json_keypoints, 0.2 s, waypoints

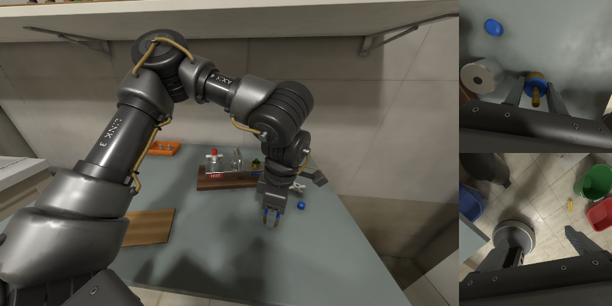R 400 -376 118, 0 0 -100, 0 -100 0, 110. L 420 89 24, 0 -1 -100, -99 -15 0, 41. Base. Head 31 29. Camera 128 46 367, 75 45 -49, 51 -86 0
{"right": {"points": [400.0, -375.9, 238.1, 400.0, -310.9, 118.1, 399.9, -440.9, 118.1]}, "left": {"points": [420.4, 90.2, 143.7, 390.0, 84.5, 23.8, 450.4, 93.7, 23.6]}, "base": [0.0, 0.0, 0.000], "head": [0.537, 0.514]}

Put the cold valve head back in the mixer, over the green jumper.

{"right": {"points": [399.9, -375.8, 238.2, 400.0, -310.8, 118.2, 399.9, -440.8, 118.2]}, "left": {"points": [423.1, 91.6, 154.6, 399.5, 86.9, 34.6, 446.3, 94.1, 34.5]}, "base": [0.0, 0.0, 0.001], "head": [0.535, 0.515]}
